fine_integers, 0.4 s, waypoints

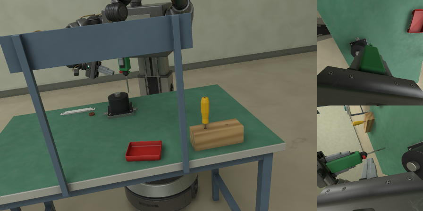R 430 -7 233, 0 94 -34, 0 -34 -94, 0. L 430 69 288, 0 0 -100, 100 0 0, 42. Base. Camera 1487 617 575, -85 -33 -41, -31 94 -10
42986,-725,23335,-19189,-41,-12,0,43030,6862,28845,22209,22194,-60,4179,0,0,0

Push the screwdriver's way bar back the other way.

43009,3361,23338,-19166,-3,-28,48,43036,6899,28902,22240,22152,-64,3011,11,0,0
